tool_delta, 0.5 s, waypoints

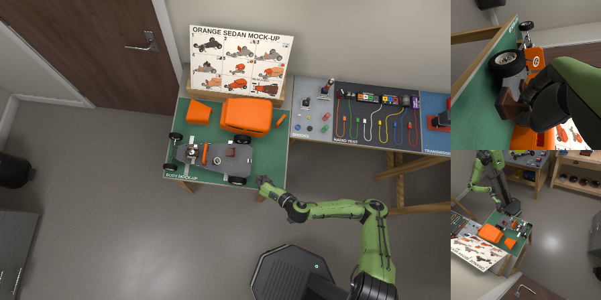R 176 1259 204, 0 70 72, -98 -13 13, 2, tips 15 39 124, 23 56 126, 6 55 125, -10 42 56. Base. Camera 2220, 0 97 26, 100 0 0

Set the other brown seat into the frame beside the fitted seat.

R464507464500500500498t502514495i499493497m500493497r500500500
